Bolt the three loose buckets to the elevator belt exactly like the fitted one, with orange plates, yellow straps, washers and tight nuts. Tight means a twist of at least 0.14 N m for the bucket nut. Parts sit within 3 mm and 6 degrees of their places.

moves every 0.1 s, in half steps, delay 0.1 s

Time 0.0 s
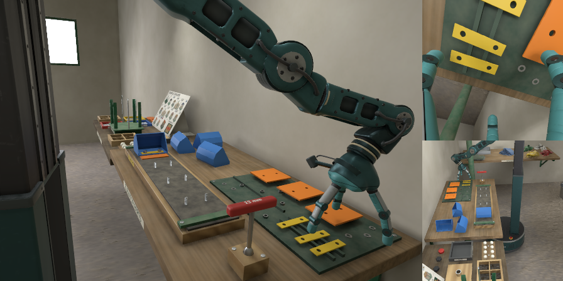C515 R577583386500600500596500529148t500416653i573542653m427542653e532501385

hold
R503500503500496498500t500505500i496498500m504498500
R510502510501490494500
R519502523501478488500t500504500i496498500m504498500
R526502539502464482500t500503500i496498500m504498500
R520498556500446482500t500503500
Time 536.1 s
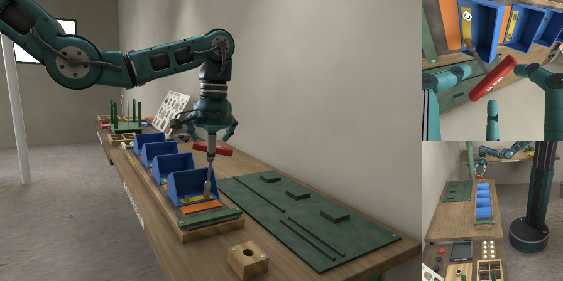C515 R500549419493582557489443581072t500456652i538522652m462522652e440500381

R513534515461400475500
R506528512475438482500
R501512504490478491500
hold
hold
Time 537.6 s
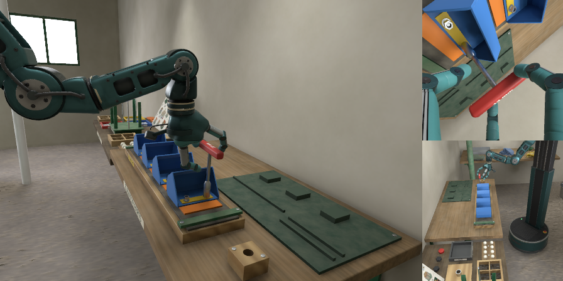C515 R496556420542572556542430558072t500456652i538522652m462522652e419518377

R491500523500608500500
R497500524502608500500
R501498525501610504500
R503496523503608513500
R509494523508606520500
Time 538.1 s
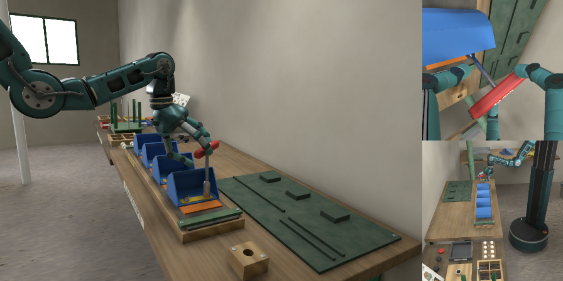C515 R494556425569572495571430494072t500456652i538522652m462522652e415517389

R512492519515604526500
R515490514524602528500
R519490508533600526500
R519490504540600521500
R518490500544600514500
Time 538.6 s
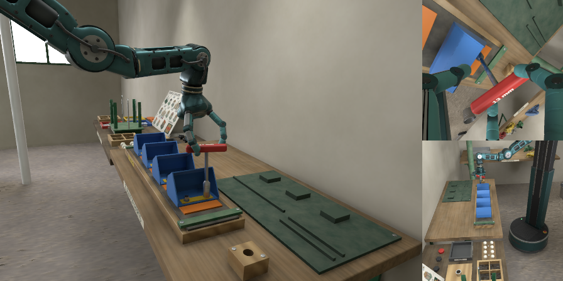C515 R497554429519590461536456418072t500456652i538522652m461522653e439491400

R519492496544600504500
R516494493537586498500
R498500498508516500500
R483508504475442501500m503498499
R478510507460408497500m503498499
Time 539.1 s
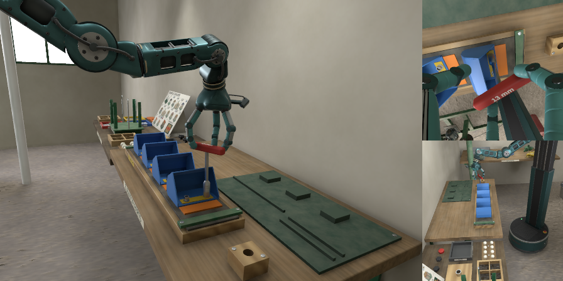C515 R500553429498598482484481403073t500456652i538522652m460523653e439495393

R477512501457402492500m501499500
R477510493459400482500
R478504487464400477500m499500500
R482496481473402473500m499500500
R486486478481402473500
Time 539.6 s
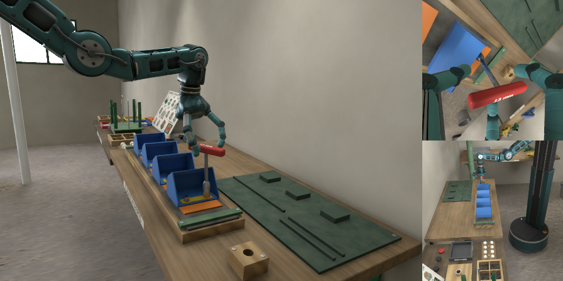C515 R495555428538584461557445438071t500456652i538522652m462522652e430500400

R491482475488398479500
R496482474493396484500
R502486474498394491500
R508490475499390496500
R513494478500390498500
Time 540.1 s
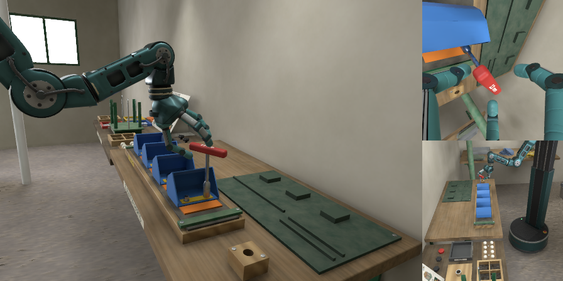C515 R494550423569571511571430510072t500456652i538522652m462522652e414519385

R515498481500390500500
R520500486495392503500
R523498491491392504500
R524496495483394504500
R523494497472396504500
